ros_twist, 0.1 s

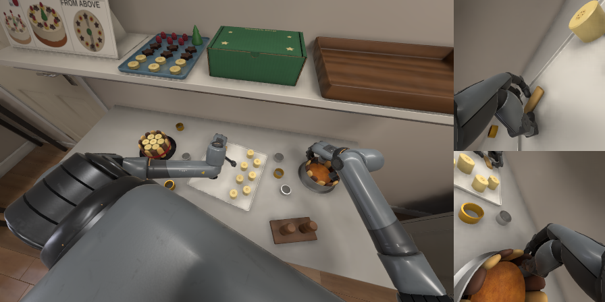R 617 -124 71, 23 -4 -97, 53 84 9, 8, tips 17 33 123, 25 59 124, 6 57 125, -13 40 63. L 487 307 9, 10 37 -92, -96 -20 -19, 18, tips 16 -22 107, 26 -70 109, 6 -44 75, -13 -40 66. Base. Head 30 56. Camera 111 35 660, 49 28 -83, 50 -87 0

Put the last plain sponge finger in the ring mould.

right_twist: {linear: {x: 0.000, y: 0.000, z: 0.000}, angular: {x: 0.00, y: 0.00, z: 0.00}}
right_gripper: {position: 0.006}
right_thumb: {thumb_x: 0.000, thumb_y: -0.010, thumb_z: 0.000}
right_index: {index_x: 0.000, index_y: 0.000, index_z: 0.000}
right_middle: {middle_x: 0.000, middle_y: 0.012, middle_z: 0.006}
right_ring: {ring_x: 0.000, ring_y: 0.000, ring_z: 0.000}
left_twist: {linear: {x: 0.010, y: -0.028, z: 0.008}, angular: {x: -0.02, y: 0.20, z: 0.35}}
left_gripper: {position: 0.019}
left_thumb: {thumb_x: 0.000, thumb_y: 0.000, thumb_z: 0.000}
left_index: {index_x: 0.000, index_y: 0.000, index_z: 0.000}
left_middle: {middle_x: 0.000, middle_y: 0.000, middle_z: 0.000}
left_ring: {ring_x: 0.000, ring_y: 0.000, ring_z: 0.000}
cmd_vel: {linear: {x: 0.000, y: 0.000}, angular: {z: 0.00}}
head: {pan: 0.00, tilt: 0.00}
